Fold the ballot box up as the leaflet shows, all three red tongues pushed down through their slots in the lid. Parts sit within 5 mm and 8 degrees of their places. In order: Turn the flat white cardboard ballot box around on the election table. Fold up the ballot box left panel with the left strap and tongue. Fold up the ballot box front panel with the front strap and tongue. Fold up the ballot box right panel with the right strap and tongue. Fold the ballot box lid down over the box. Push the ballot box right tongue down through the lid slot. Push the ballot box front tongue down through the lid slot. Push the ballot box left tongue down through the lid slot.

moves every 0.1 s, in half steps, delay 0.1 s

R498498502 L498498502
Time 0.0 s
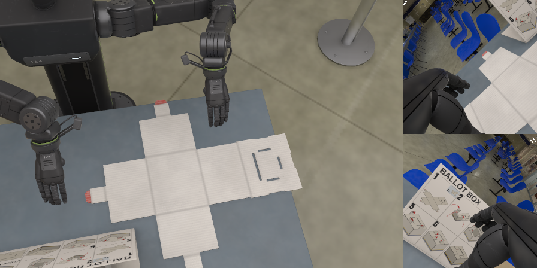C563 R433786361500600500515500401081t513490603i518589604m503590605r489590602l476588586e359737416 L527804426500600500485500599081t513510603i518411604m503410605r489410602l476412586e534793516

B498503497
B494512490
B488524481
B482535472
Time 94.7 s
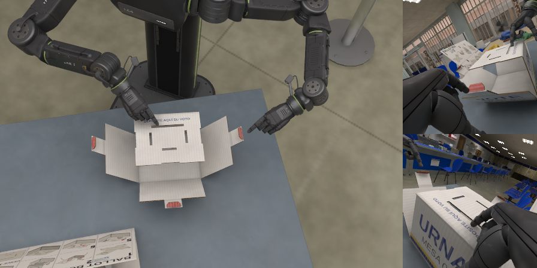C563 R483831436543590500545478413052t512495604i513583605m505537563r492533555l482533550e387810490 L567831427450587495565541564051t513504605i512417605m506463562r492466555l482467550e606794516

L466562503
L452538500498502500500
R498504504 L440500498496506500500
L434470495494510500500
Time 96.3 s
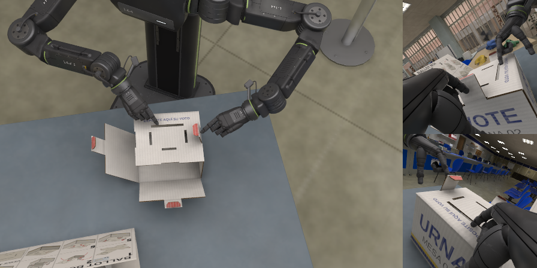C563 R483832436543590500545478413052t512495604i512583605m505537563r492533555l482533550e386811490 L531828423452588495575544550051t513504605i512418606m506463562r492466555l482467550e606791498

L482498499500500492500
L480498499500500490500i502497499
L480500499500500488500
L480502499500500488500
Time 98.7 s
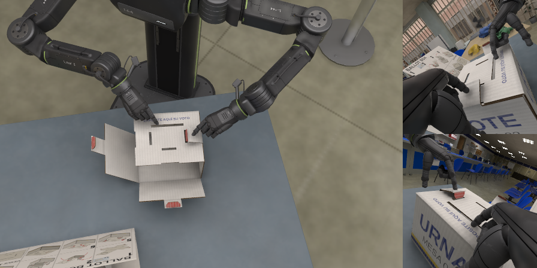C563 R483832436543590500545478413052t512495604i512583605m505537563r492533555l482533550e386810490 L526830422465594496580532550051t513504605i513417605m506463562r492466555l482467550e605788492

hold
Ri500497501 L496502502
L494502502
L492504502
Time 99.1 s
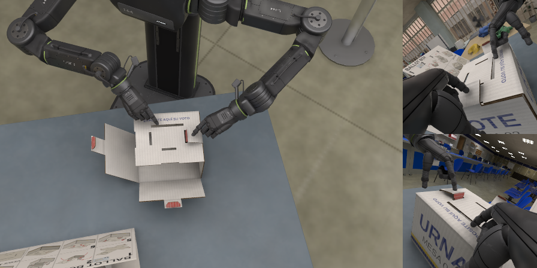C563 R483832436543590500545478413052t512495604i513583605m505537563r492533555l482533550e386810490 L525830422465594496580532550051t513504605i513417605m506463562r492466555l482467550e605788492

L492504502
L492504502
L492506502
L494508502
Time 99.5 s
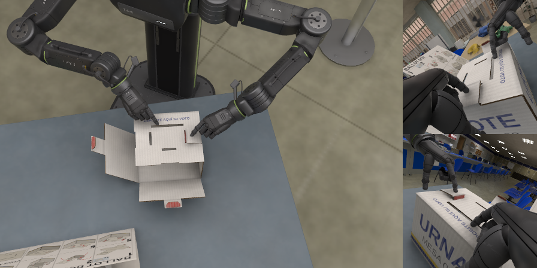C563 R483832436543590500545478413052t512495604i513583605m505537563r492533555l482533550e386810490 L524831422465594496580532550051t513504605i513417605m506463562r492466555l482467550e605788491

L496512502
Ri499497501 L498510502i500499500
L498508502
R498502502 L498506502
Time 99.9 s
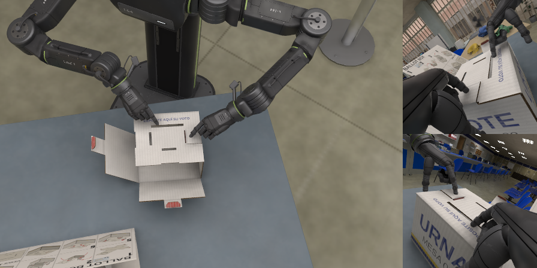C563 R483832437543590500545478413052t512495604i512583606m505537563r492533555l482533550e386810490 L524832422465594496580532550052t513504605i512416605m506463562r492466555l482467550e605788491

hold
Ri500497500
hold
Ri500497500 Li501502501
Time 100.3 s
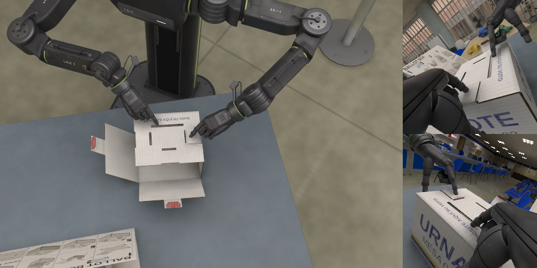C563 R483832436543590500545478413052t512495604i512583605m505537563r492533555l482533550e386810490 L524832422465593496580532550052t513504605i512416605m506463562r492466555l482467550e605788491

Lt500501500i501501501
R498494502 L494482492502498496500t500502500
R498482502 L489448480504496494500t500501500
R497478516 L480430451504488490500t500497501i500502501
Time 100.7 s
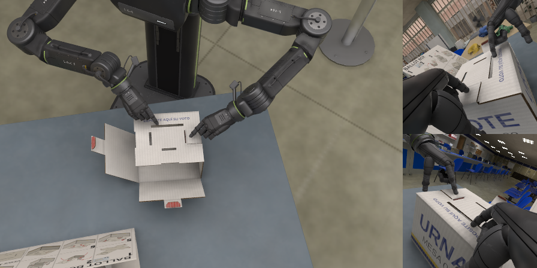C563 R483831436543590500545479413051t512495604i512581605m505537563r492533555l482533550e386809489 L524830421466594497580531551053t513506605i513417606m506463562r492466555l482467550e605788489

R494480540i500499500 L471434423507480486500t500486502i500512502m500500499r500500499l501500499
R494494548i500502500 L464452399509474484500t501474501i501524502m500500497r500500497l501500498
R495510534i500503500 L458464384509470482500t500499500i500501500m500501500r499500500l501500500
R497518516 L457472378509470482500t500494500i500506500m500500499r500500499l500500499
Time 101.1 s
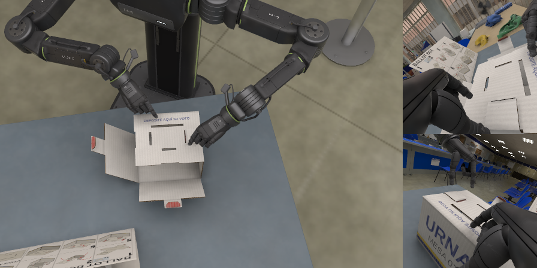C563 R482829442543590500545479413052t512495604i512583606m505537563r492533555l482533550e384809491 L519821406474597498575521562028t513488607i513433608m506463560r492466554l483467549e599786474

R498520506 L459476378507468482500t499516498i499484498m500500502r500500502l500500501e426482389
R498514504 L461488378507468480500e418480395
R498510504 L465502379507466480500e412480401
R500510504i500499500 L467520379507466478500t500505499e404488406
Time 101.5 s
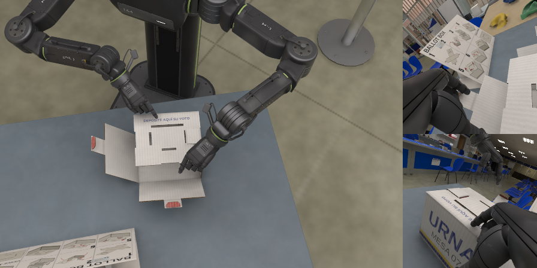C563 R482832442543590500545479413053t512495604i513585605m505537563r492533555l482533550e384811492 L513819385485599500565510575049t512503605i513418606m506463562r492466555l482467550e586783456

L469534381507466480500e397488414
Ri500497500 L476558405507472482500
L482584443503478486500
Ri499495501 L490578490
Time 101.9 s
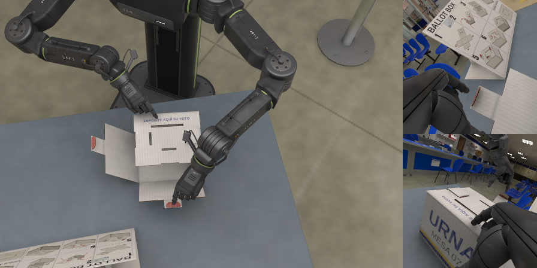C563 R482832442544590500545478413053t512496604i514586604m505537563r492533555l482533550e384812492 L508827368494600504552500585052t512504605i513417606m506463562r492466555l482467550e571783444

R502504502 L493544530498494496500
Ri498494501 L496498558
L493466572
Ri499494501 L493454582
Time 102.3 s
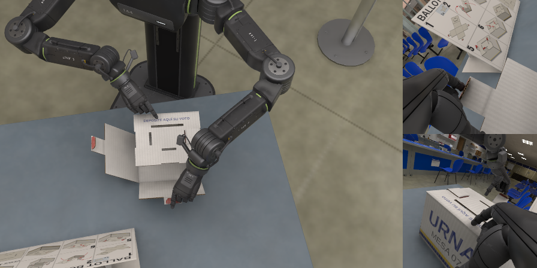C563 R482832442543590499545478413053t512496604i513585604m505537563r492533555l482533550e384812492 L508830375496600502549500587054t512504605i511412604m506463562r492466555l482467550e575784446

Ri499493502 L491454588502500498500i502506502
L490458594i502507502
Ri499492502 L490466598504498498500i502507501
L490474594i501506501
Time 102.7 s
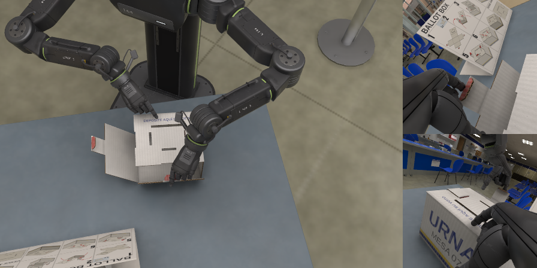C563 R482832442544590499545478414053t512496604i513585605m505537563r492533555l482533550e384812492 L506823389496600502549500587052t512505605i513417605m506463562r492466555l482467550e581782451

Ri499492502 L493482584
Ri499491502 L493490570
L494494558i500501500
L494498548502498500500i500499500e510494510
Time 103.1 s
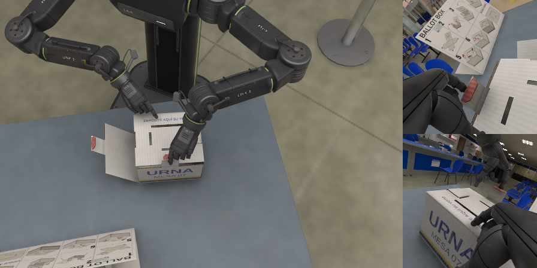C563 R482832442544590499545478414052t512496604i513584605m505537563r492533555l482533550e384811492 L505821401496600503548500588051t512505605i513420606m506463562r492466555l482467550e585782455

L494500540504496498500
Ri499491501 L495504536504496498500
L495506532504496498500i501501500
L495510528504496498500
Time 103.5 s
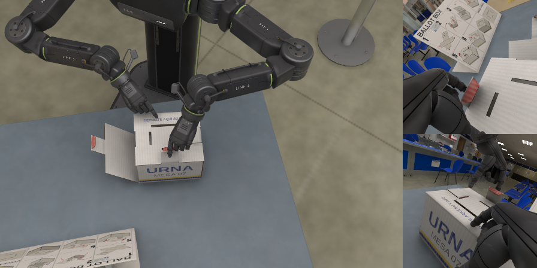C563 R482832442544590499545477414052t512496604i513583605m505537563r492533555l482533550e384811492 L504821407497600504546498589052t512505605i512416605m506463562r492466555l482467550e586781456

L495512526
L495512522502496498500i501503501
L495512518
L496508512502498500500
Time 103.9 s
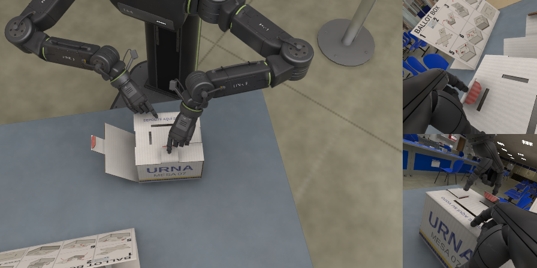C563 R482832442544590499545477414052t512495604i513583605m505537563r492533555l482533550e384811492 L504823411497600505543497590053t512505605i512415605m506463562r492466555l482467550e586781456

Li501504502
Li501505502
L500500504
Ri498491502
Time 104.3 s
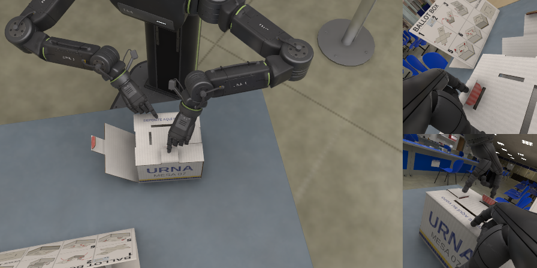C563 R482832442544590499545477414052t512495604i513584605m505537563r492533555l482533550e384811492 L503824411497600506543496590052t512505605i512416606m506463562r492466555l482467550e586782456

hold
Li501503500
Li501503500
L498502504
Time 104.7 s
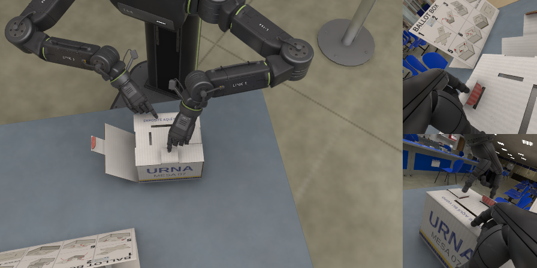C563 R482832442544590499545477414052t512495604i512584605m505537563r492533555l482533550e384811492 L503824412497600506543496590051t512505605i513418606m506463562r492466555l482467550e586782456

Ri499490502
L498504504i500502500
L498502504502498498500
L498502502
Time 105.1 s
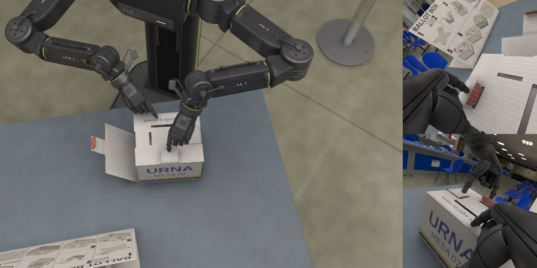C563 R482832442544590499545477414052t512495604i512584606m505537563r492533555l482533550e384811492 L503824412497600506543496590051t512505605i513418605m506463562r492466555l482467550e586782456

Ri499490501 L498502502
L500502502500500500500i500502501
L500504504i500501501
hold
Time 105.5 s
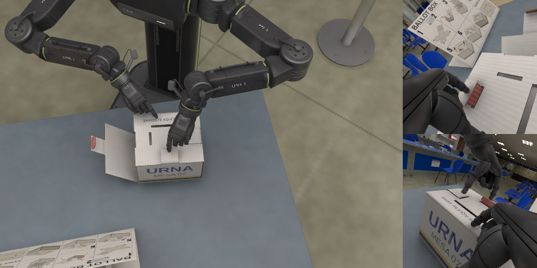C563 R482832442544590499545477414052t512495604i512584605m505537563r492533555l482533550e384811492 L503825412497600506543495590051t512505605i513418605m506463562r492466555l482467550e586782456

L498504504
L498504504i500501500
L498504506
Ri499489501 L498504508
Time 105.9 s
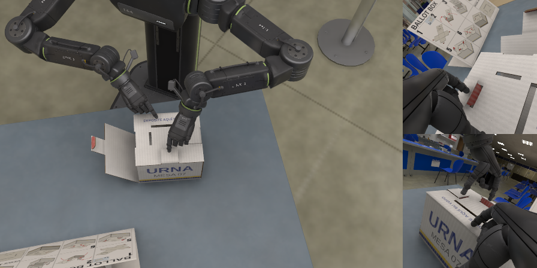C563 R482832442544590499545477414052t512495604i512584605m505537563r492533555l482533550e384811492 L503825412497600506543495590051t512505605i513418606m506463562r492466555l482467550e586782456

Ri499489502 L498506508500498498500
L498506508i500501500
L498508508i500501500
L498510508502500500500
